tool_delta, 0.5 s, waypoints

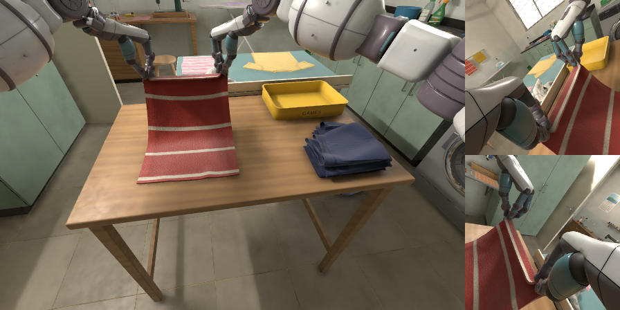R -36 255 727, -15 98 11, -80 -18 57, 0, tips 21 47 154, 31 63 155, 4 59 153. L -273 253 685, 10 98 15, -57 18 -80, 0, tips 18 -44 153, 30 -61 154, 7 -63 155. Base. Head -10 42. Camera 466, 0 67 74, 100 0 0

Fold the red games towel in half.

R536468506500500499500t505539482i497474487m503490494 L528536506500500500500t507461483i498524487m500513492 B501500500 E496500
